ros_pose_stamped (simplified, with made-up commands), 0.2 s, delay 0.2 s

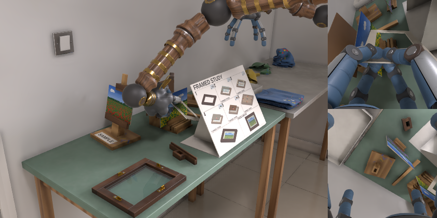R 717 -196 1131, 0 0 -100, 0 100 0, 195, tips 0 -110 179, 109 0 179, 0 109 179, -109 0 179. L 674 387 956, 25 -89 -38, -90 -36 24, 3, tips 0 12 177, 12 1 177, 0 -11 177, -11 -1 178. Base. Camera -210 1306 1433, 66 -65 -37, -70 -71 0
right_pose: {position: {x: 0.7166, y: -0.1955, z: 1.1310}, orientation: {x: 0.000, y: -1.000, z: 0.000, w: 0.001}}
right_gripper: {position: 0.1954}
right_thumb: {thumb_x: 0.0000, thumb_y: -0.1096, thumb_z: 0.1789}
right_index: {index_x: 0.1094, index_y: 0.0000, index_z: 0.1790}
right_middle: {middle_x: 0.0000, middle_y: 0.1094, middle_z: 0.1790}
right_ring: {ring_x: -0.1094, ring_y: 0.0000, ring_z: 0.1790}
left_pose: {position: {x: 0.6742, y: 0.3875, z: 0.9562}, orientation: {x: 0.723, y: -0.409, z: 0.396, w: 0.391}}
left_gripper: {position: 0.0032}
left_thumb: {thumb_x: 0.0000, thumb_y: 0.0117, thumb_z: 0.1769}
left_index: {index_x: 0.0116, index_y: 0.0010, index_z: 0.1774}
left_middle: {middle_x: -0.0003, middle_y: -0.0111, middle_z: 0.1773}
left_ring: {ring_x: -0.0115, ring_y: -0.0007, ring_z: 0.1779}
base: {forward: 0.0000, left: 0.0000, turn_left: 0.000}

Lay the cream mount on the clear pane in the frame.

right_pose: {position: {x: 0.7169, y: -0.1951, z: 1.1309}, orientation: {x: 0.000, y: -1.000, z: 0.000, w: 0.001}}
left_pose: {position: {x: 0.6737, y: 0.3888, z: 0.9595}, orientation: {x: 0.723, y: -0.412, z: 0.393, w: 0.392}}
left_gripper: {position: 0.0000}
left_thumb: {thumb_x: 0.0000, thumb_y: -0.0028, thumb_z: 0.1672}
left_index: {index_x: -0.0119, index_y: -0.0002, index_z: 0.1616}
left_middle: {middle_x: -0.0003, middle_y: 0.0116, middle_z: 0.1614}
left_ring: {ring_x: 0.0133, ring_y: 0.0004, ring_z: 0.1611}
base: {forward: 0.0000, left: 0.0001, turn_left: 0.000}
